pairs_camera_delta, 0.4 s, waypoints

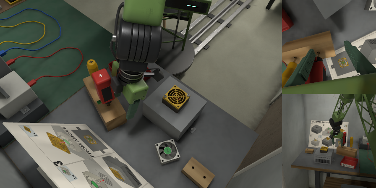R -53 33 647, -19 61 77, 49 74 -46, 76. Camera 1472, 1 -53 -85

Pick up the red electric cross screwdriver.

position x=+5 y=-33 z=-15 rotation rx=+0.3 ry=+0.5 rz=+0.4
